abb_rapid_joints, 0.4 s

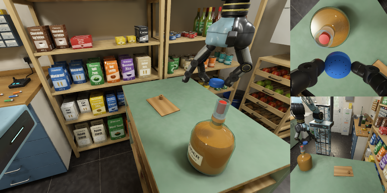R joints 13 39 42 88 -28 63 -105, 764 183 361, 1 1 -100, -76 64 0, 42, tips 0 -35 176, 30 94 176, 0 30 178, -30 94 176. Torso joints 600. Camera 450 -172 550, 17 84 -52, 98 -22 -3
MoveAbsJ [13.3,39.3,42.2,87.8,-28.0,63.3,-104.9], vmax, fine, tool0;
g_MoveTo 41.8;
Set_thumb [0.0,-34.8,175.8];
Set_index [30.3,94.3,176.4];
Set_middle [0.0,30.3,177.7];
Set_ring [-30.3,94.5,176.2];
Set_torso [600.1];

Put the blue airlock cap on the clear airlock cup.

MoveAbsJ [17.3,37.7,42.6,88.0,-27.0,64.8,-108.9], vmax, fine, tool0;
g_MoveTo 26.9;
Set_thumb [0.0,-29.0,174.3];
Set_index [30.3,94.2,176.3];
Set_middle [0.0,21.4,175.7];
